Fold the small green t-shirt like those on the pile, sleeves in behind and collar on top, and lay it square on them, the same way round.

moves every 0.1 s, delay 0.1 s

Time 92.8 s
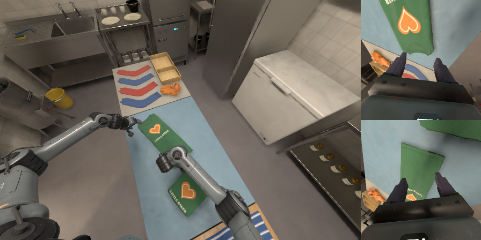C560 R489699297512593534469536412071e547644235 L419699352519590539411533468072e367611266 E517560

R507487520494484499500e494495507 L518488488497517505500
R506488520494484499500e493493508 L517488488497517505500
R505489519495484500500e492494508 L517490488497517506500
R507490519495484500500e489496505 L517491488498517506500
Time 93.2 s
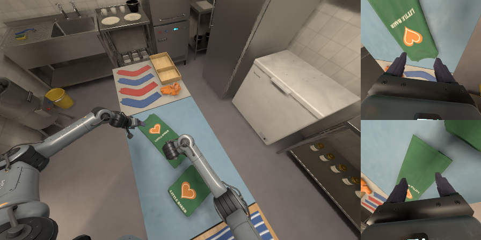C560 R491694306505596527493528404071e544642238 L427694347520593530403524491072e368609269 E517560

R507491519494484500500e486495505 L518491488498517506500
R506492518494484500500e487492508 L516492488497517506500
R507492519495484499500e490488512 L517493488497517506500e510498513
R507493519495484499500e494484516 L517493488497517506500
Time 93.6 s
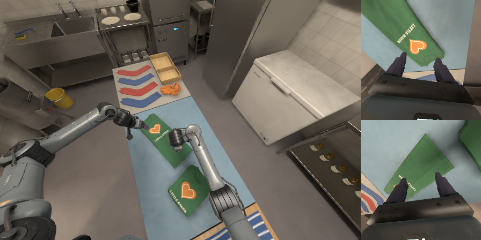C560 R494690314499598519517519403071e539639241 L434690341518596521402515517072e372609273 E517560

R507494519495484500500e497481519 L516494489497516506500
R507494519495484500500e499479521 L517495488497516505500
R507495519494483500500e500476522 L517496488498517505500e512495515
R507496519494483500500 L516496488498517506500e512488518
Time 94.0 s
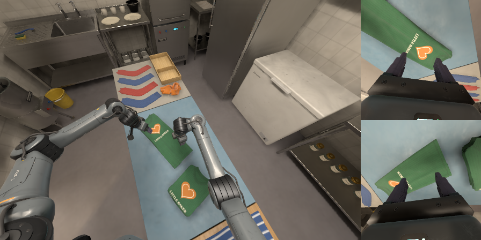C560 R497687323496599509541510409071e537631250 L442687336514598513409508541072e377609279 E517560

R507496519495484500500 L515497489497517506500e514487519
R508497519495484500500 L516498488497517506500e516488519
R508498519494484500500 L516499488498517506500e517489518
R507498516495486500500 L514499490498515505500e516489516
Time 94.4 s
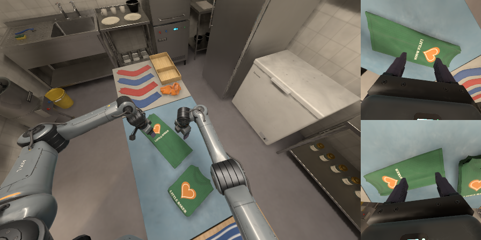C560 R500686330495600500560503420071e538616261 L448686331509599508421502561072e383604287 E517560

R504499509498492500500 L508499495e509493509
L501500498499502501500
hold
hold
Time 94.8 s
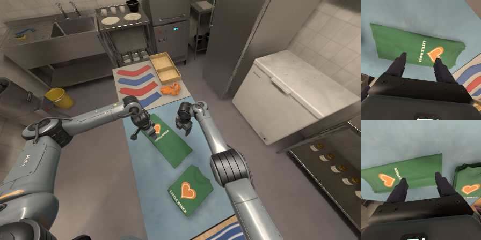C560 R502686334495600495570500429071e535604266 L452686329505600505430500571072e387601291 E517560

R501500500 L501500500
R503500499 L504500500 B500500503
R507500499500501500500 L507500502500501500500 B500500507
R511500499500502500500 L510500503500502500500 B500500511
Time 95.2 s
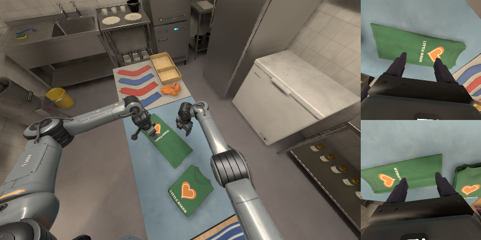C560 R503686334495600495570500429071e536605266 L453686329505600505430500571072e387601292 E517560

R514500499500503500500 L513500503500503500500 B500500514
R516500498500504500500 L516500504500504500500 B500500517
R518500496500504500500 L518500504500504500500 B500500519
R518500496500504500500 L519500504500504500500 B500500520
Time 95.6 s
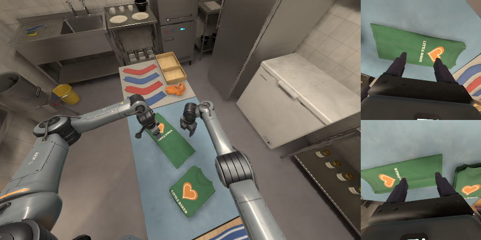C560 R509686334495600495567500426071e540608265 L458686330505600504433500574072e392602294 E517560

R519500496500504500500 L519500503500504500500 B500500520
R518500496500504500500 L517500503500504500500 B500500519
R516500496500503500500 L515500503500503500500 B500500518
R514500497499503500500 L513500502500502500500 B500500515
